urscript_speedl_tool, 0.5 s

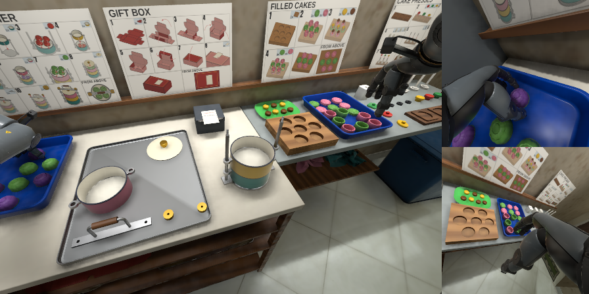R 411 253 441, 0 100 0, 40 0 92, 80, tips 17 -1 124, 28 95 125, 6 95 125, -13 40 67. L -688 493 484, 8 98 18, 95 -2 -31, 31, tips 17 -14 124, 26 -79 125, 6 -44 75, -13 -40 67. Base. Head -7 43. Camera 514, 0 69 73, 100 0 0

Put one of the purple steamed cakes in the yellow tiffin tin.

speedl(in_tool([0.000, 0.000, -0.001, 0.00, 0.00, 0.00]), a=5) # right
rq_move(42) # right
set_thumb([0.000, 0.000, 0.000]) # right
set_index([0.000, 0.000, 0.000]) # right
set_middle([0.000, 0.000, 0.000]) # right
set_ring([0.000, 0.000, 0.000]) # right
speedl(in_tool([0.000, 0.000, 0.000, 0.00, 0.00, 0.00]), a=5) # left
rq_move(193) # left
set_thumb([0.000, -0.010, 0.000]) # left
set_index([0.000, 0.014, 0.000]) # left
set_middle([0.000, 0.000, 0.000]) # left
set_ring([0.000, 0.000, 0.000]) # left
set_base([0.000, 0.000, 0.000])
set_head([0.00, 0.00])
